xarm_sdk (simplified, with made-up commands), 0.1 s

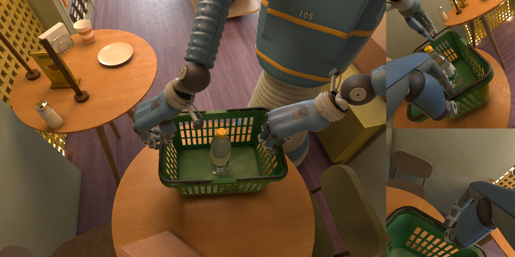R 869 -160 268, 0 -1 -100, 65 -76 0, 7, tips 27 56 198, 37 88 200, 7 89 200, -22 88 194. L 593 158 231, 0 0 -100, -65 76 0, 13, tips 27 -54 198, 37 -93 199, 7 -93 200, -22 -91 194. Camera 1107 243 994, -40 -39 -83, -62 78 -7
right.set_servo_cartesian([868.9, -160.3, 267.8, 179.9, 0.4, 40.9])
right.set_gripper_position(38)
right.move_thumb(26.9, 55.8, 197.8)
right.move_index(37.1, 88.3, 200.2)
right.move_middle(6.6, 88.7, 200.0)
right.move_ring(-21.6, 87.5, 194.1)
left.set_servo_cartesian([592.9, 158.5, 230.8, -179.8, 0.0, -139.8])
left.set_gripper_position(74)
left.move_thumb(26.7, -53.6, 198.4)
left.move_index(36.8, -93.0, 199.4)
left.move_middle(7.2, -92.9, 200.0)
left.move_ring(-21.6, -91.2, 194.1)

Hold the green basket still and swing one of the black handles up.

right.set_servo_cartesian([864.8, -155.1, 296.0, 180.0, 0.4, 40.8])
right.set_gripper_position(0)
right.move_thumb(26.8, 58.4, 196.4)
right.move_index(36.9, 84.2, 198.9)
right.move_middle(6.8, 85.8, 198.8)
right.move_ring(-21.5, 86.3, 193.7)
left.set_servo_cartesian([593.4, 158.3, 230.7, -179.8, -0.1, -139.6])
left.set_gripper_position(0)
left.move_thumb(27.5, -60.9, 196.5)
left.move_index(36.7, -91.6, 199.0)
left.move_middle(7.3, -91.5, 199.8)
left.move_ring(-22.1, -89.5, 193.4)
